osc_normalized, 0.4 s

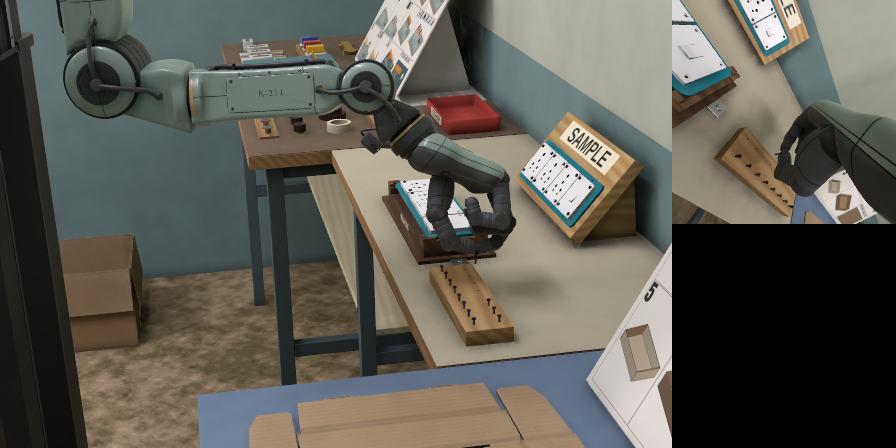R 562 -51 61, 10 -43 -90, 97 24 0, 0, tips 22 47 129, 25 66 131, 8 53 86, -14 49 76. Base. Camera 528 -1388 619, -10 93 -36, 99 9 -4

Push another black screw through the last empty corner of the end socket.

[-0.110, 0.596, 0.009, 0.000, 0.000, 0.000, 1.00, 0.000, 0.000, 0.000, 0.000, 0.000, 0.000, 0.000, 0.000, 0.000, 0.000, 0.000, 0.000, 0.000, 0.000, 0.000]
